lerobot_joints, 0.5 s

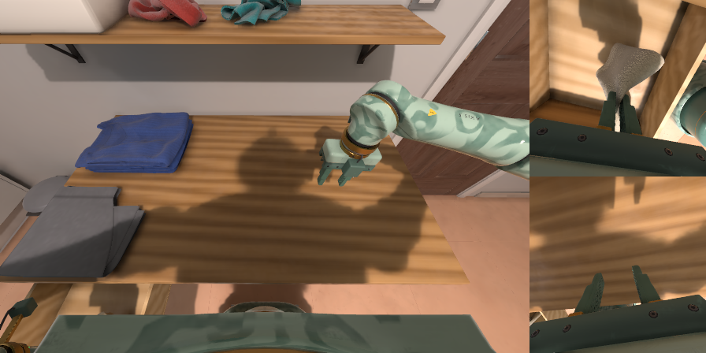R joints 83 47 -81 117 -132 105 35, 431 -172 923, 1 10 -99, 1 -99 -10, 45. L joints 75 117 -139 138 41 -50 -120, 80 428 769, 0 4 -100, 2 -100 -4, 8. Torso joints 302. Base. Head 0 54. Camera 153 0 1327, 58 0 -81, 0 -100 0
{"right_j1.pos": 83.2, "right_j2.pos": 47.4, "right_j3.pos": -81.1, "right_j4.pos": 117.3, "right_j5.pos": -131.7, "right_j6.pos": 105.0, "right_j7.pos": 35.4, "right_grip.pos": 41, "left_j1.pos": 75.2, "left_j2.pos": 117.4, "left_j3.pos": -139.2, "left_j4.pos": 138.1, "left_j5.pos": 41.2, "left_j6.pos": -50.2, "left_j7.pos": -119.7, "left_grip.pos": 7, "t1.pos": 301.8, "forward.pos": 0.0, "left.pos": 0.0, "turn_left.pos": 0.0, "pan.pos": 0.0, "tilt.pos": 54.3}

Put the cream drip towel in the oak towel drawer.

{"right_j1.pos": 83.3, "right_j2.pos": 47.5, "right_j3.pos": -81.0, "right_j4.pos": 117.5, "right_j5.pos": -131.6, "right_j6.pos": 105.1, "right_j7.pos": 35.4, "right_grip.pos": 41, "left_j1.pos": 70.1, "left_j2.pos": 107.7, "left_j3.pos": -140.7, "left_j4.pos": 136.0, "left_j5.pos": 31.5, "left_j6.pos": -44.5, "left_j7.pos": -107.1, "left_grip.pos": 4, "t1.pos": 301.0, "forward.pos": -0.1, "left.pos": -0.1, "turn_left.pos": 0.0, "pan.pos": 0.0, "tilt.pos": 54.3}
